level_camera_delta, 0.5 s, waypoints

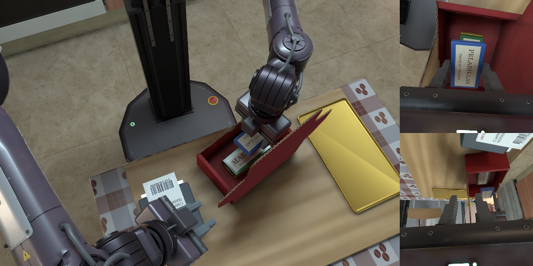R 1 622 112, 51 74 43, -63 -1 77, 30. L 125 717 316, 0 100 1, 67 1 -74, 53. Base. Camera 840, 0 91 41, 100 0 0

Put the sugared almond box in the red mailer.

R500500500500500500500 L489504484499505500499 B500500500
